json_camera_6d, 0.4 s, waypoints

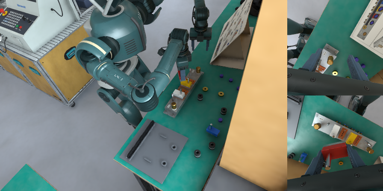R 181 -107 1027, 17 63 76, -7 -76 65, 55. L 316 -266 1206, 17 63 76, 96 6 -27, 64. Base. Camera 961, -17 -62 -76
{"right": {"position": [0.181, -0.107, 1.027], "rotation": [-0.983, 0.163, 0.090, -0.067, -0.760, 0.646], "gripper": 0.055}, "left": {"position": [0.316, -0.266, 1.206], "rotation": [0.215, -0.775, 0.594, 0.962, 0.062, -0.266], "gripper": 0.064}, "base": [0.000, 0.000, 0.000]}

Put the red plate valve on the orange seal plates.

{"right": {"position": [0.202, -0.076, 1.121], "rotation": [-0.684, 0.635, -0.360, -0.709, -0.461, 0.534], "gripper": 0.047}, "left": {"position": [0.355, -0.336, 1.234], "rotation": [0.080, -0.783, 0.617, 0.982, -0.043, -0.181], "gripper": 0.064}, "base": [0.000, 0.000, 0.000]}
